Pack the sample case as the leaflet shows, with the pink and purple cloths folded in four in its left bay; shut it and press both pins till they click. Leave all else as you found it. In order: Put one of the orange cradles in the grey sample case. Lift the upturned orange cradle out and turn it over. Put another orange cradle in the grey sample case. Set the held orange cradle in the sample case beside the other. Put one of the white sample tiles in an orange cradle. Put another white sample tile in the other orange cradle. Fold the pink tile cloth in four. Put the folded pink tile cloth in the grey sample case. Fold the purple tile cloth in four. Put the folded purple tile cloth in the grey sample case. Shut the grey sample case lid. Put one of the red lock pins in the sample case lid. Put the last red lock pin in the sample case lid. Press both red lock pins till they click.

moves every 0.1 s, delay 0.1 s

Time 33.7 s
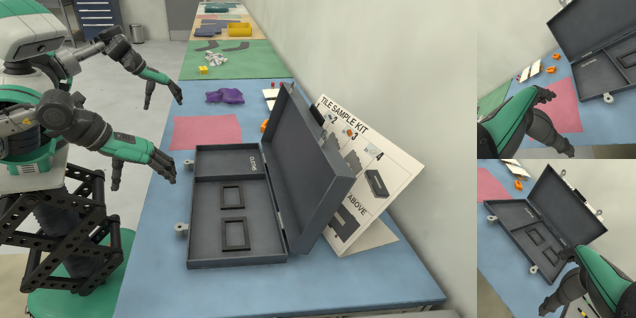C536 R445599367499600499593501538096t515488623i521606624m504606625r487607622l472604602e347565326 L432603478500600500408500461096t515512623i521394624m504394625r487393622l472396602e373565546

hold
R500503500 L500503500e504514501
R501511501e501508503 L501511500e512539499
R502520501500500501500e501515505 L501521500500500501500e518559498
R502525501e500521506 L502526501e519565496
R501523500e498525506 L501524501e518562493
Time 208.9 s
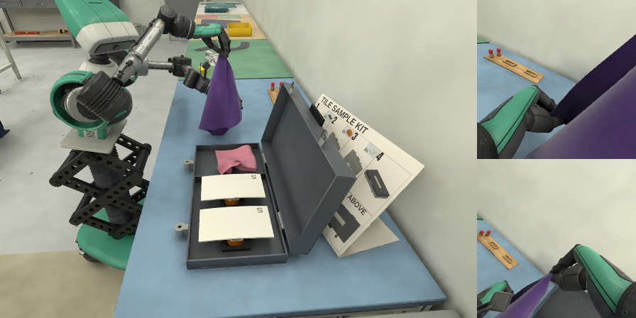C536 R485566501547587517582450529000t514544624i521550626m505550626r487547622l473549610e415568411 L499622511555558439426500433000t515460625i523449626m504450625r487453622l473451609e427609603

hold
Lt505463480
hold
hold
hold
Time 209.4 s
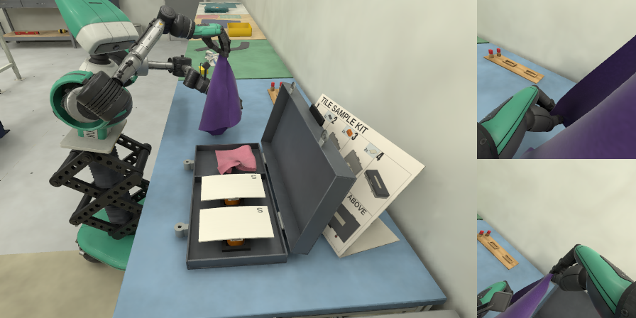C536 R485566501547587517582450529000t514544624i521550626m505550626r487547622l473549610e415568411 L499622511555558439426500433000t515459625i522449626m505450626r487453622l473451609e427609603

hold
hold
hold
hold
hold
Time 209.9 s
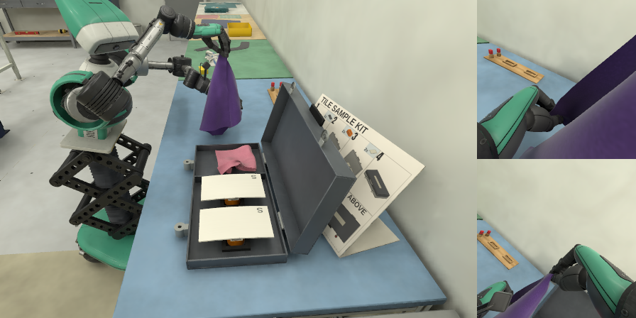C536 R485566501547587517582450529000t514544624i521550626m505550626r487547622l473549610e415568411 L499622511555558439426500433000t515459625i522449626m505450626r487453622l473451609e427609603

hold
hold
hold
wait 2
R501498500 L497488510506504498500
R503497501 L494475522513508497500
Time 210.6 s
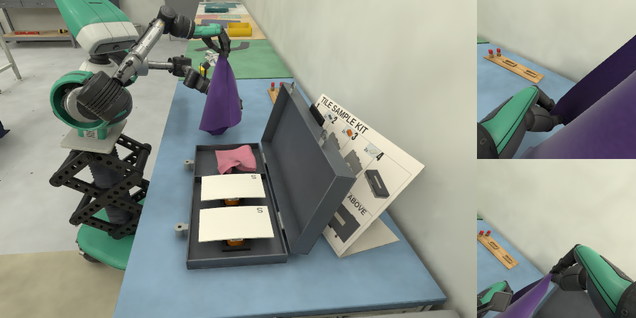C536 R485566501547587517582450529000t514544624i521550626m505550626r487547622l473549610e415568411 L499622511555558439426500433000t515459625i522449626m505450626r487453622l473451609e427609603

R504497502 L492464531519511496500
R504497502499500501500 L491460534522512496500e485468529
R503497502 L491458535523513496500e482467529
R503497501 L491458535523513496500e479469527
R504498501500501501500 L491459535523513496500
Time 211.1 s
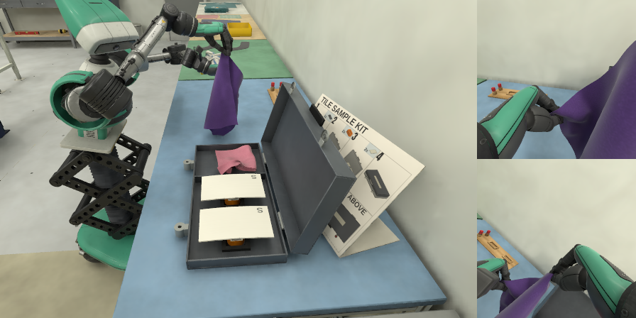C536 R487565502546587516582451530000t514544624i521550626m505550626r487547622l473549610e416567413 L495605527548573451416524452000t515459625i522449626m505450626r487453622l473451609e420596616

R503497501 L491458535523513496500t505463480
R502498501 L491459536523513496500
R502498501 L491458535523514496500
R503498501 L490459535523514496500
R503498501500500501500 L490461533522513496500
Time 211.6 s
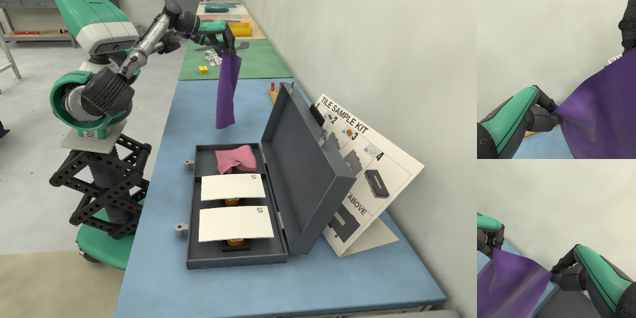C536 R489564502545588516583452529000t514544624i521550626m505550626r487547622l473549610e417567414 L490585545545585472411542484000t515458625i522449626m505450626r487453622l473451609e408585627

R502498501 L492468527518510496500
R502498501 L495477520514507497500e489491504
R501499500499500500500 L498488511508504499500e493494503
hold
L500501500
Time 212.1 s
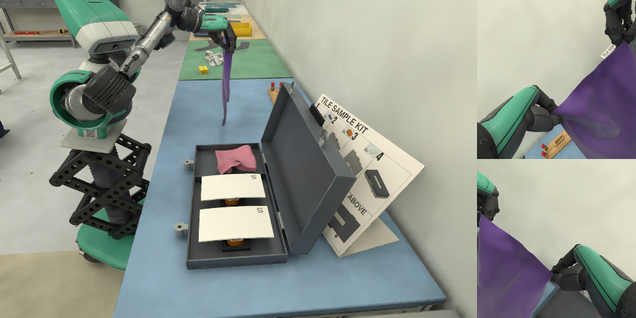C536 R490563503545588516583453529000t514544624i521550626m505550626r487547622l473549610e418566415 L486568560546588492413547516000t515458625i522449626m505450626r487453622l473451609e401579631

hold
R500499500
hold
hold
hold
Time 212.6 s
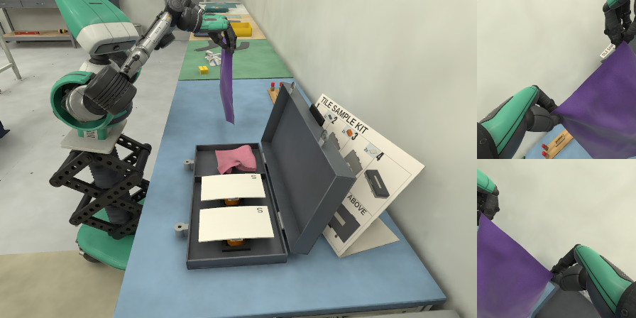C536 R490563503544588516583453530000t514544624i521550626m505550626r487547622l473549610e418566416 L486569560546588492413547516000t515458625i522449626m505450626r487453622l473451609e401579631

hold
hold
hold
hold
hold
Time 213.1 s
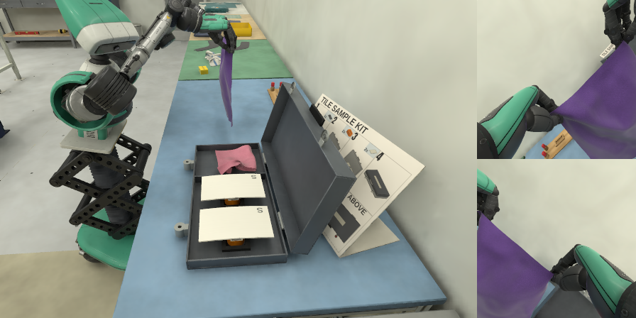C536 R490563503544588516583453530000t514544624i521550626m505550626r487547622l473549610e418566416 L486569560546588492413547516000t515458625i522449626m505450626r487453622l473451609e401579631

hold
hold
hold
hold
hold
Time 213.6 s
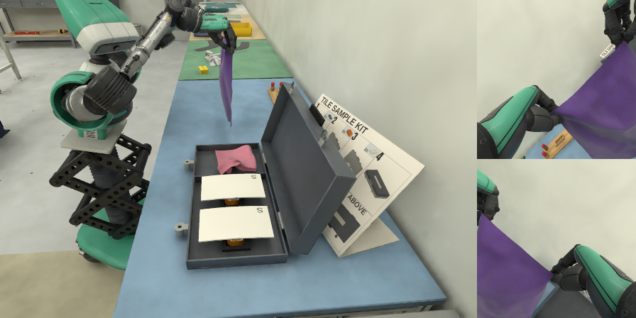C536 R490563503544588516583453530000t514544624i521550626m505550626r487547622l473549610e418566416 L486569560546588492413547516000t515458625i522449626m505450626r487453622l473451609e401579631

hold
hold
hold
hold
hold
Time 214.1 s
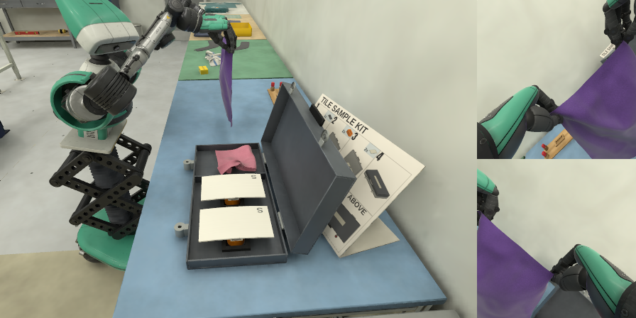C536 R490563503544588516583453530000t514544624i521550626m505550626r487547622l473549610e418566416 L486569560546588492413547516000t515458625i522449626m505450626r487453622l473451609e401579631

hold
hold
hold
hold
hold
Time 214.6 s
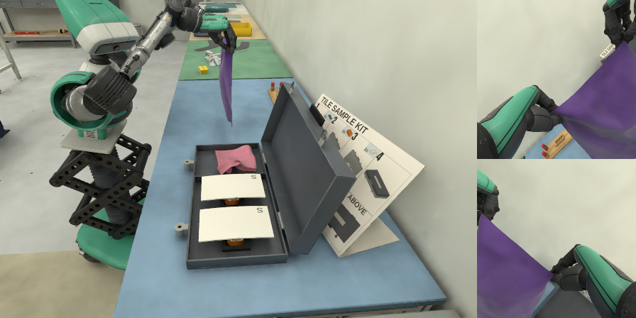C536 R490563503544588516583453530000t514544624i521550626m505550626r487547622l473549610e418566416 L486569560546588492413547516000t515458625i522449626m505450626r487453622l473451609e401579631

hold
hold
hold
R512508501500500502500e503500503 L514505500500500502500
R526516501499500504500e509502508 L529511500501500504500
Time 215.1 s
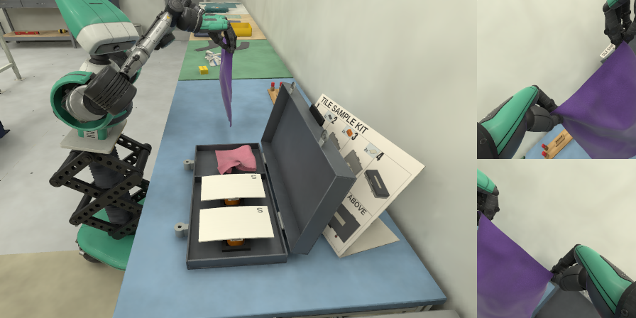C536 R490563503544588516583453530000t514544624i521550626m505550626r487547622l473549610e418566416 L486569560546588492413547516000t515458625i522449626m505450626r487453622l473451609e401579631

R538524501498500506500e514504513 L541517501501500506500
R543528501498500506500e517505517 L545519501501500507500
R542529502498500506500 L541522501502500507500
R537528501498500506500 L531523500502500506500
R522529500498500505500 L514523500501500505500
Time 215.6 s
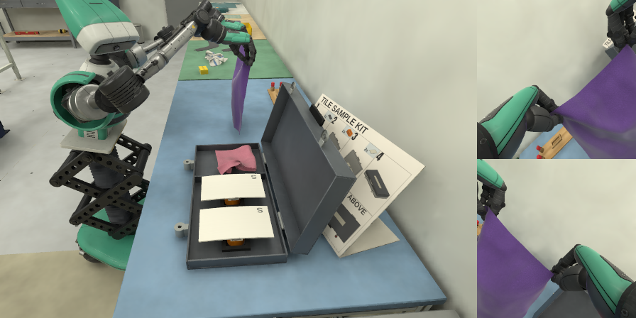C536 R508575504535593513587463531000t514545624i521550626m505550626r487547622l473549610e425568423 L505578560536593493408536517000t515458625i522449626m505450626r487453622l473451609e412580623

R504529500498500504500 L499524499501500505500
R488526500498500504500 L486524499501500505500
R478523498498501505500 L478523498501500505500
R474522497498501505500e493503488 L474521498501500505500
R473521498498500506500e491501487 L473520498501500505500
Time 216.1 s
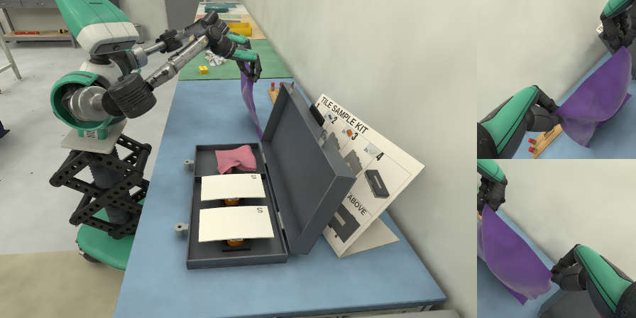C536 R511589503527596510590471533000t514545624i521550626m506550626r487547622l473549610e427573423 L505590560527596495406528518000t515458625i522449626m505450626r487453622l473451609e412584623

R473521498498500506500 L473520498501500506500
R472521498498500506500 L474520498501500506500
R473521498498500506500 L474521498501500506500e491503508
R473521498498500506500t506533482 L473521498502500506500e490500508
R473521498498500506500 L473520498501500506500
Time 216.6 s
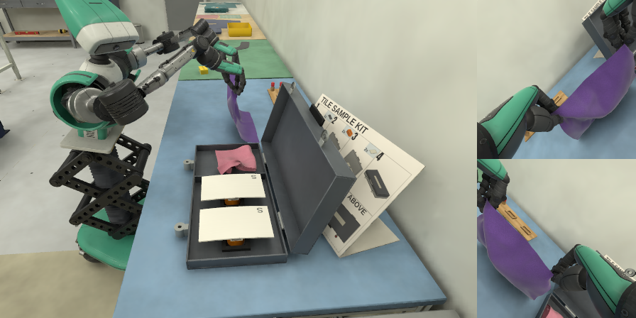C536 R495602502517598506593482533000t514545624i521550626m506550626r487547622l473549610e423575417 L489602559517598497403518518000t515458625i522449626m505450626r487453622l473451609e407587629

R473521498498500506500 L473520498501500506500
R473521498498500506500 L474521498501500506500
R473521498498499506500 L474520498501500506500
R473521498498500506500 L473521498501500506500
R473521498498500506500e495503494 L473521498501500506500m500510494
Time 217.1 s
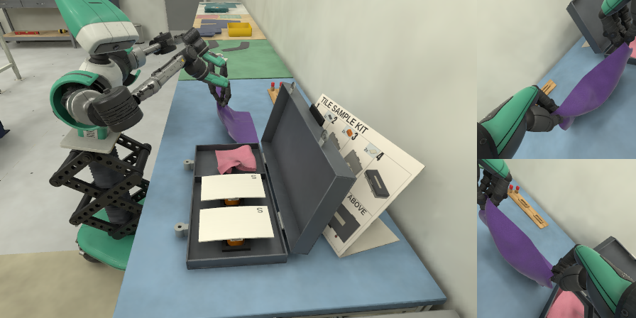C536 R480613501507600503594492533000t514545624i521550626m506550626r487547622l473549610e421578412 L475613558507600499402508518000t515458625i522449626m505450626r487453622l473451609e402589632

R473520498498500506500e495501495 L473520498501500506500
R473520498498500506500 L474520498502500506500
R473520499497500505500 L474520497502500506500
R473521498498500505500 L474520498501500506500
R476519498498500505500 L477518499501501505500e492501505
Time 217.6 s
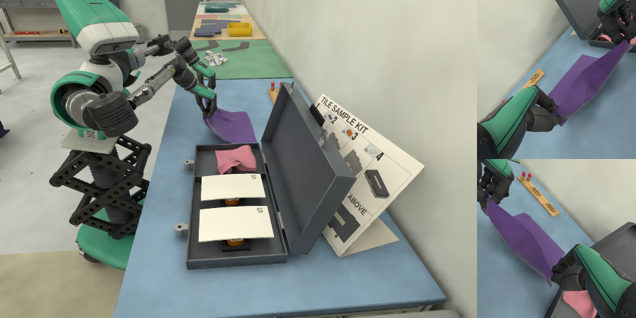C536 R465624500498600499594502533000t514545624i521550626m506550626r487547622l473549610e418580410 L460625556497600501402497518000t515458625i522449626m505450625r487453622l473451609e398592635

R481515499498500505500 L481514498501501504500
R489508500 L489508499
R496503500
hold
hold
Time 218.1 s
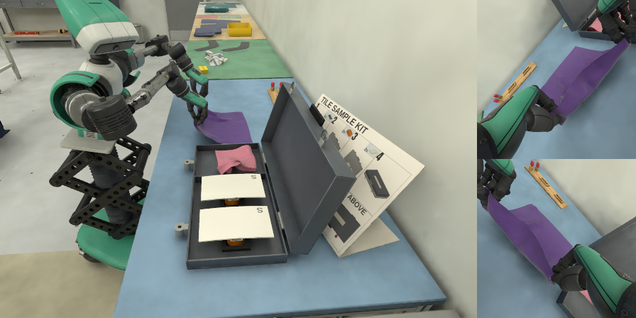C536 R457631499492600497594509533000t513545624i521550626m506551626r487547622l473549610e418581409 L452631556492600502402492518000t515458625i522449626m505450625r487453622l473451609e396592637

hold
hold
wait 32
R512499498501499497500 L511499499499499497500
R525498497502498494500 L522498497498498493500
R532498496503497493500 L528499497498497491500
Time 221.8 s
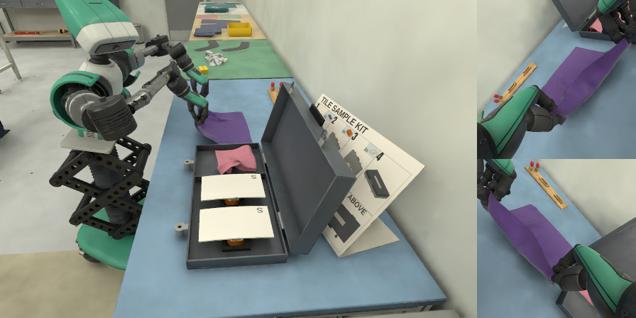C536 R459631499493600498594507534000t513545624i521550626m506551626r487547622l473549610e418582408 L454630556493600501402493518000t515458625i522449626m505450625r487453622l473451609e396593636

R533498496504498492500e497503497 L529499497499497490500
R533499497504498491500 L529501498499497490500
R533500498503498491500 L529503499498498490500
R533504498503498492500 L529507500498498492500
R533507500503498493500 L529509501499499493500
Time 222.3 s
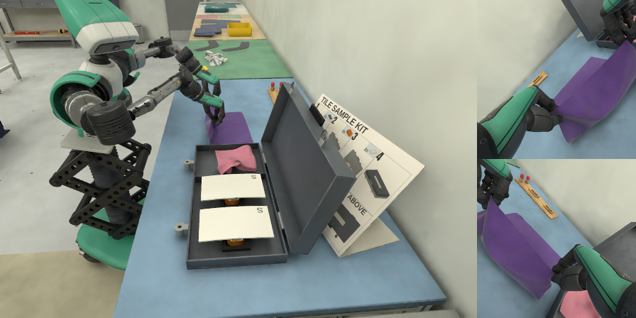C536 R475630497506600503592493537000t513545624i521550626m506550626r487547622l473549610e417584407 L469631555508600499401508513000t515458625i522449626m505450625r487453622l473451609e401595634

R532511501503499494500 L529512502499499494500e506505496
R531513502502500494500 L528514502499500494500e506505496
R530515503502500494500e509507507 L527515503499500495500
R529518504502500495500e511507510 L525516503499500495500
R528517504503500495500e511508511 L524516504499500495500
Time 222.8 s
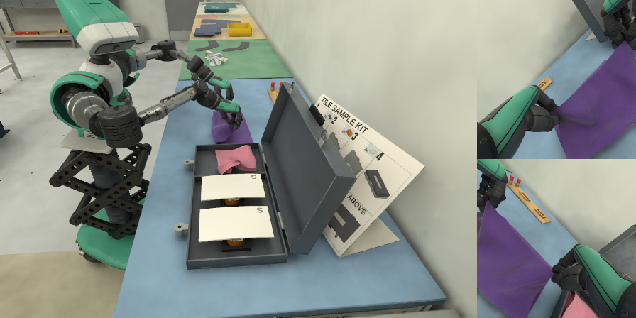C536 R493635498517598507590482539000t513545624i521550626m506550626r487547622l473549610e422588410 L484637556520598498403520512000t515458625i522449626m505450625r487453622l473451609e404598631

R526519504503500496500e510510510 L522517504500500496500
R522517504502500497500 L519515503500500497500
R518516503 L516514502
R514515502 L513513501
R512513502t506532482 L510512501t505464481i497523489m500510495
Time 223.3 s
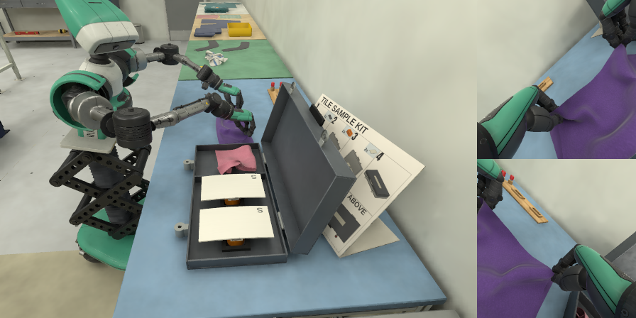C536 R507646500523597510589475539000t513545624i521550625m506550626r487547622l473549610e427593416 L497646558525597497404525512000t515458625i522449626m505450625r487453622l473451609e408602629

R507507501t505521489i499492496m499497496r500506501l499505500 L506507501t503476488i498512494m499503497r500494500l498494501
Rt502496499i500508501m499510499r499514501l497519501 Lt501501497i499495499m499489500r499485501l498486501
R499499500t502482501i501518501m499518500r499521500l499526500 L499499500t500519500i500482499m499481500r500478500l499480501
Rt502476501i499518500m500515500r501514500l501517499 Lt501522500i500482499m500484500l501485500
Rt501480501i499516499m500513500r501508499l502507499 Lt501519501i500485500m500488500r501490499
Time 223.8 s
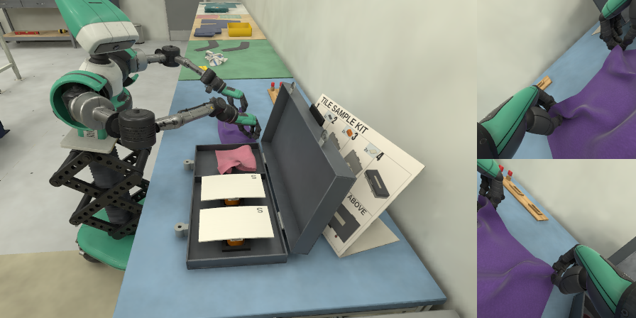C536 R511649500523597510589475538000t514543623i521555626m504556625r487557622l470561611e428594418 L500649558526597497404526512000t514458623i521445626m504444625r487443623l471441610e409603627

R500500500t500491500i499507499m500506500r501505500l501502499 Lt500507500i500494500m500495500r501495499l501494499
Rt500498500i500502499 Li500499500
R499497500r500503500 L500497500r500499500
R498486500t500501500 L499487500
R497473500 L497475500
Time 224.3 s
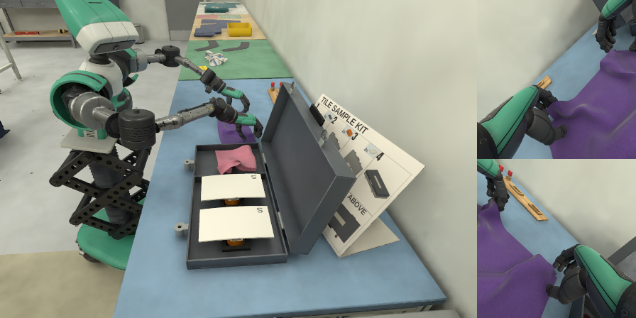C536 R511649500523597510589475538035t515522624i521572625m504572625r488571622l472574609e428594418 L500649558526597497404526512035t515478624i521428625m504429625r488428621l472427609e409603628

R495467503500498500500e498484499 L494467502
R493469508499494500500t500497500i500502500m500502500r500503500l500503500 L489466506500500501500
R490478514497485501500 L481469515501502504500
R489486518495475502500t500497500i500503500m500503500r500503500l500503500 L472475523501504507500
R488492521494469503500t500497500i500503500m500503500r500503500l500503500 L467479529502505508500
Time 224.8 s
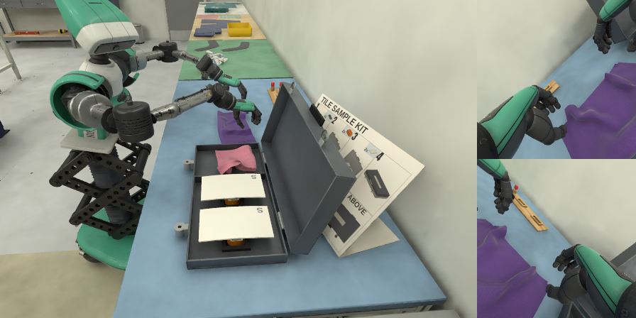C536 R508636503523597511586475544037t515521624i521573625m504573625r487573622l472575609e427588417 L496635560525597497404525512035t515478624i521428625m504429625r488428621l472426609e405598631

R486494525494468503500i500503500m500503500 L465481530502505508500
R485496526494467503500t500496500i500504500m500504500r500504500l500504500 L464483530502505508500
R485497527494467504500m500502500r500502500l500502500 L464483530501505508500
R485497527494467504500t500495500i500504500m500504500r500504500l500504500 L465483531502505509500
R485496527494467503500t500498500i500502500m500502500r500502500l500502500e518506534 L467484529502505508500
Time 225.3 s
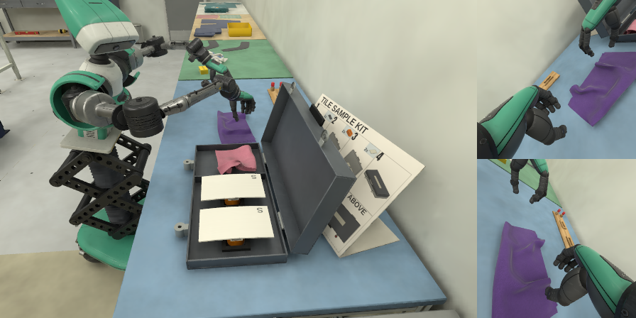C536 R500633516509599509544488589047t515516624i521578625m504578625r487578622l472581609e433589425 L476624576510599498403510522035t515478624i521428625m504429625r488428621l472426609e387594641

R486496526494468503500t500495500i500504500m500505500r500505500l501503500e516502537 L473487523501504507500
R487497524494471503500t500498500i500502500m500502500r500502500l500502500e514501539 L480491517501502505500
R490498519496477502500t500496500i500504500m500503500r500504500l501502500e510500533 L490495509501501503500
R493499512497485501500m500502500r500502500l500502500
R496499505499492501500l500502500
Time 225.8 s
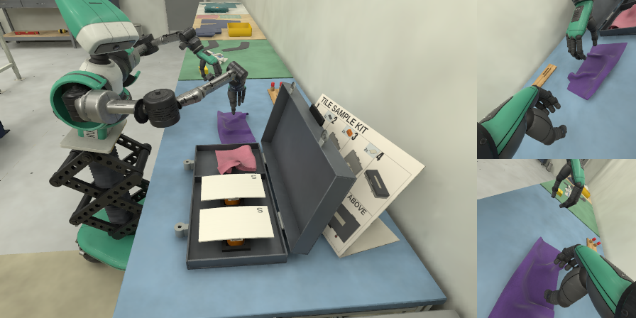C536 R493631528501600502496498600056t515511624i521582625m504582625r487583622l472584609e441591444 L463618586501600500404501527035t515478624i521428625m504429625r488428621l472426609e375593644

hold
R500500500500500500500
hold
R500502501
R501513501
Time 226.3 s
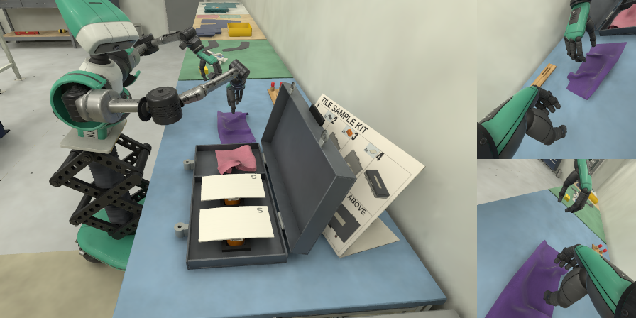C536 R491631530500600500485500599060t515509624i521584625m504584625r487584622l472587609e441591447 L463618586500600500404500527035t515478624i521428625m504429625r488428621l472426609e376593644

R503525501500501500500
R503529501
R502527501
R501525501
R500524500
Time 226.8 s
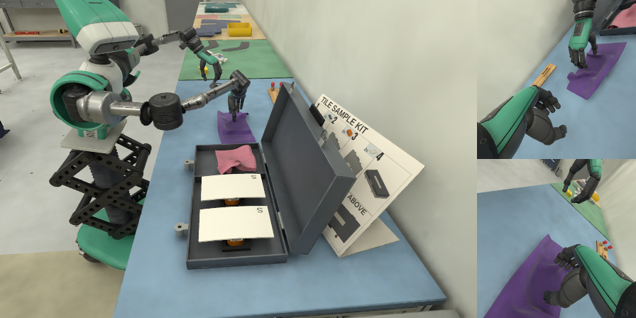C536 R492642531500600500486500599060t515509624i521584625m504584625r487585622l472587609e442596448 L463618586500600500404500527035t515478624i521428625m504429625r488428621l472426609e376593644

R500521500e500506499
R500518500
R500511499
L499499500
hold
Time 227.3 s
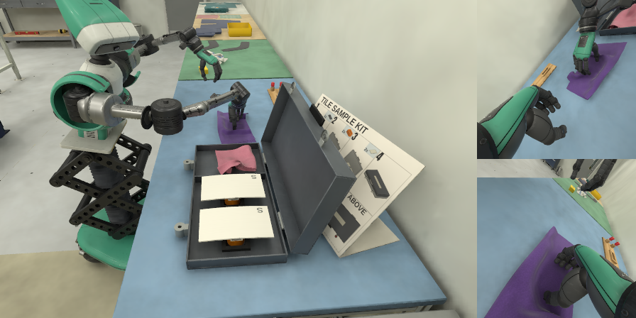C536 R492652531500600500486500599060t515509624i521584625m504584625r487585622l472587609e442600448 L463618586500600500404500527035t515478624i521428625m504429625r488428621l472426609e376593644

hold
R500501500t500504500i500496500m500497500r500497500l500496500
Rt500506500i500494500m500495500r500495500l500494500
Rr500495500l500494500
Rt500505500i500495500m500495500r500495500l500494500
Rt501505500i500496500m500495500r500495500l500494500
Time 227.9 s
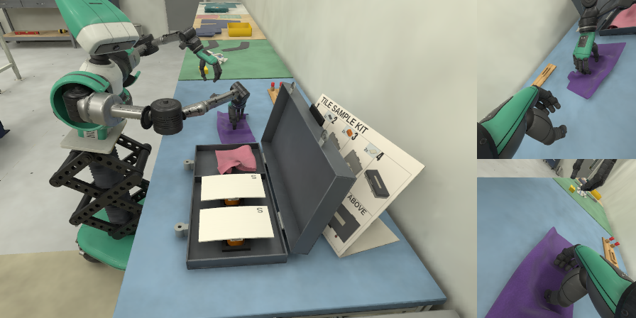C536 R492652531500600500486500599053t514512624i521579625m504581625r487580622l472581609e442600448 L463618586500600500404500527035t515478624i521428625m504429625r488428621l472426609e376593644

Ri500496500m500495500r500495500l500494500
Rt500505500i500496500m500495500r500495500l500495500
Ri500496500m500495500r500495500l500495500
Rt500505500i500496500m500495500r500495500l500495500
Rt500505500i500496500m500495500r500495500l500495500
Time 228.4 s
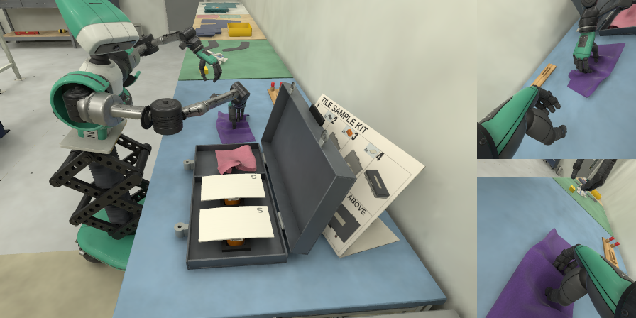C536 R492652531500600500486500599042t515516624i521573625m504574625r487572622l472572609e442600448 L463618586500600500404500527035t515478624i521428625m504429625r488428621l472426609e376593644

Rt500505500i500496500m500495500r500494500l500495500
Rt500505500m500495500r500494500l500495500
Rt500506500i500497500m500495500r500494500l500495500
Rt501506500i500497500m500495500r500494500l500495500
Rt501506500i500497501m500495500r500494500l500495500
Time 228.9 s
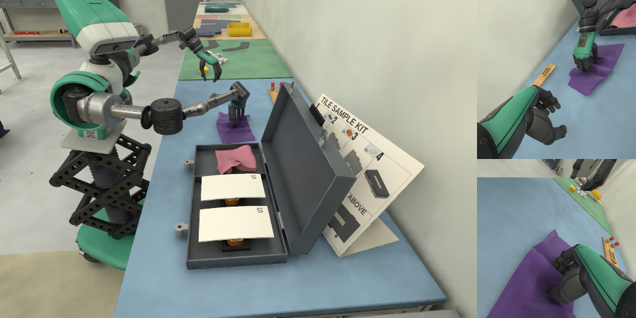C536 R492652531500600500486500599031t514521625i521568625m504566625r487563622l472564609e442600448 L463618586500600500404500527035t515478624i521428625m504429625r488428621l472426609e376593644

Rt500507500i500497501m500495500r500494500l500495500
Rt500507500i500495500m500495500r500494500l500495500
Rt500507500i500493500m500495500r500494500l500495500
Rt500507500i500493500m500495500r500494500l501495500
Rt500507500i500494500m500495500r500494500l501495500
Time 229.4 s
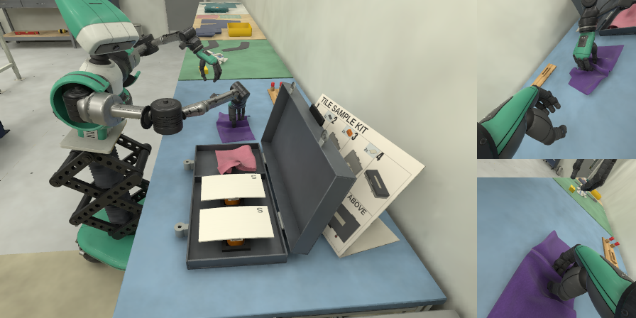C536 R492652531500600500486500599017t515528625i521561626m504559626r487554622l472556609e442600448 L463618586500600500404500527035t515478624i521428625m504429625r488428621l472426609e376593644

Rt500508499i500493499m500495499r500495499l500495500
Rt501508499i500493499m500494499l500496500
Rt501508499i500493499m500495500
Rt501503499i500494499m500495500
Ri500493498m500495499
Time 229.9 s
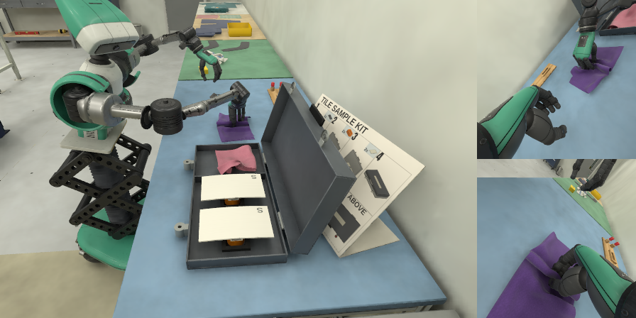C536 R492652531500600500486500599004t514534625i521554626m504552625r487548621l472549609e442600448 L463618586500600500404500527035t515478624i521428625m504429625r488428621l472426609e376593644

Rt501512497m500498499
Rt503526491i499489495m500495497
Rt505537484i498483492m501492495
Rt505538481i497481490m501491494
Rt505538481
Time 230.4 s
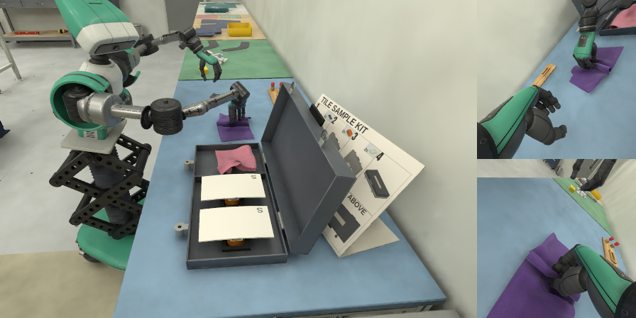C536 R492652531500600500486500599000t515536625i521552626m504550626r487548621l472549609e442600448 L463618586500600500404500527035t515478624i521428625m504429625r488428621l472426609e376593644

R500500500
R500489500m500489494
R500477500
R499466500i496480491
R499463500
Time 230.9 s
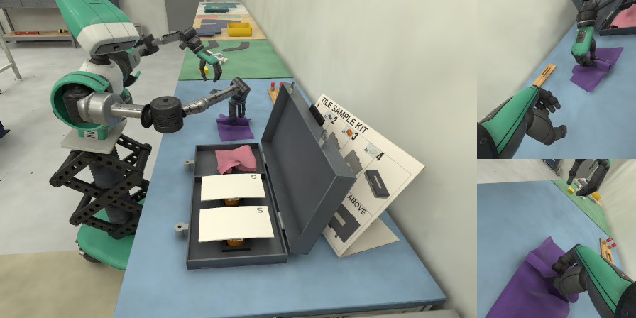C536 R493646531500600500486500599000t515537625i523552626m505552626r487548622l472549609e442598447 L463618587500600500404500527035t515478624i521428625m504429625r488428621l472426609e376593644

R500462500e499481502
R500463500
R499462500
R499463500500501500500
R500461500500505500500
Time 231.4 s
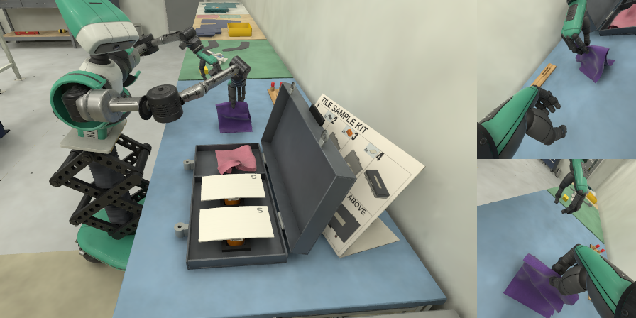C536 R492626531500600500486500599000t515537625i522552626m505552626r487548622l472549609e442590448 L463618586500600500404500527035t515478624i521428625m504429625r488428621l472426609e376593644

R500460500499509501500e495479499
R499459500500513500500e496475498
R499460500500514500500e494478496
R500466499500513500500i497480490e495481498
R500475499500510500500e496485499
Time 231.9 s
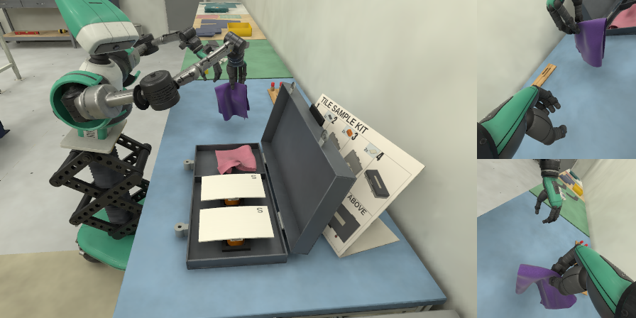C536 R492607531500600500504500600000t515537625i522552626m505552626r487548621l472549609e440579448 L463618586500600500404500527035t515478624i521428625m504429625r488428621l472426609e376593644

R500486500
hold
hold
hold
hold
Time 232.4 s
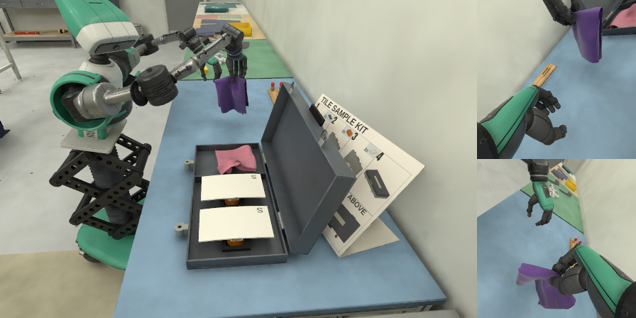C536 R492600531500600500513500599000t514537625i521552626m505552626r487548622l472549609e438575448 L463618586500600500404500527035t515478624i521428625m504429625r488428621l472426609e376593644

hold
hold
hold
hold
hold
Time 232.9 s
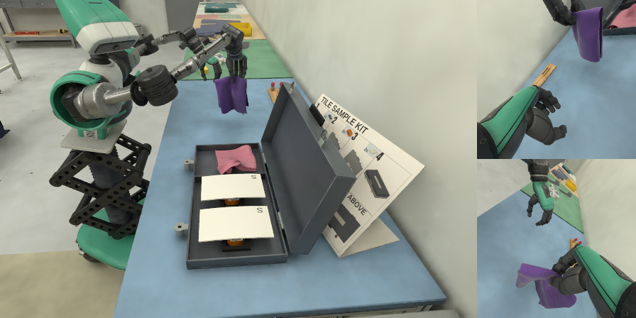C536 R492600531500600500512500599000t514537625i521552626m505552626r487548622l472549609e438575448 L463618586500600500404500527035t515478624i521428625m504429625r488428621l472426609e376593644

hold
hold
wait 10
R495500485500508500500
R489500470500516500500
R485499457500521500500
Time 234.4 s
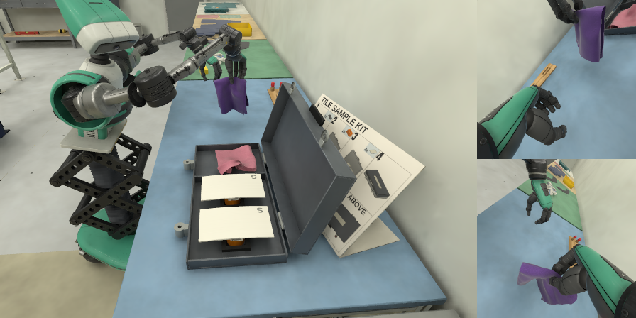C536 R491601527500600500520500598000t514537625i521552626m505552626r487548622l472549609e438575445 L463618587500600500404500527035t515478624i521428625m504429625r488428621l472426609e376593644

R483500452500523500500e473493448
R483500450500525501500
R483500451500525501500
R483500451500525501500
R483501451500525500500
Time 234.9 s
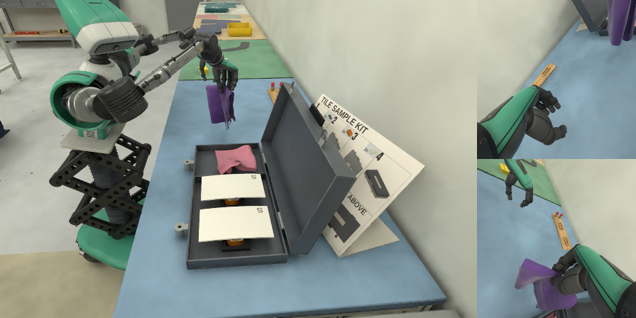C536 R484601505500600501556499583000t514537625i521552626m505552626r487548622l472549609e424573418 L463618586500600500404500527035t515478624i521428625m504429625r488428621l472426609e376593644

R483501451499525501500
R483500451499525501500e465505472
R483500451499525501500
R483499451499525501500
R483499451499525501500
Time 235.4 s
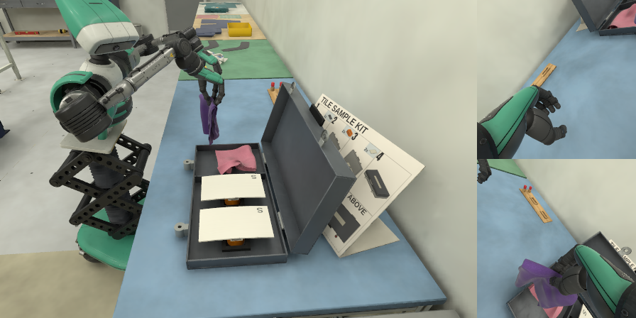C536 R475601478500600501587499549000t514537625i521552626m505552626r487548622l472549609e405577400 L463618586500600500404500527035t515478624i521428625m504429625r488428621l472426609e376593644

R484501452499524500500
R487507459499521500500
R491514469499516501500
R498522483499509501500
R505528495
